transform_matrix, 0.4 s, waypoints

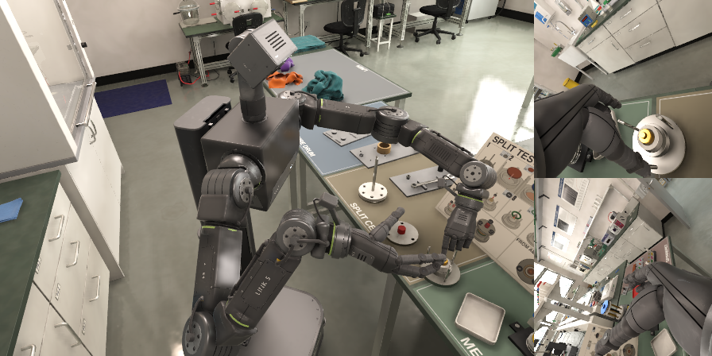R 476 -273 408, 69 73 5, 71 -65 -27, 81, tips 13 -10 103, 18 89 104, 3 90 105, -11 90 102, -24 88 86. L 578 14 111, 0 0 -100, 21 98 0, 59, tips 12 10 103, 13 -86 105, 6 -37 62, -8 -34 55, -18 -33 50. Base. Camera 434 -729 852, -36 72 -60, 92 39 -8
right matrix: 0.166 0.708 0.687 0.476 -0.218 -0.653 0.726 -0.273 0.962 -0.270 0.046 0.408; gripper: 0.081; thumb: 0.013 -0.010 0.103; index: 0.018 0.089 0.104; middle: 0.003 0.090 0.105; ring: -0.011 0.090 0.102; little: -0.024 0.088 0.086
left matrix: -0.978 0.207 0.004 0.578 0.207 0.978 -0.004 0.014 -0.005 -0.003 -1.000 0.111; gripper: 0.059; thumb: 0.012 0.010 0.103; index: 0.013 -0.086 0.105; middle: 0.006 -0.037 0.062; ring: -0.008 -0.034 0.055; little: -0.018 -0.033 0.050
base: 0.000 0.000 0.000

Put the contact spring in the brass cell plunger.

right matrix: 0.165 0.708 0.686 0.476 -0.217 -0.653 0.726 -0.272 0.962 -0.269 0.046 0.409
left matrix: -1.000 -0.018 0.005 0.537 -0.018 1.000 0.001 0.083 -0.005 0.001 -1.000 0.111; gripper: 0.031; thumb: 0.013 -0.011 0.091; index: 0.013 -0.068 0.091
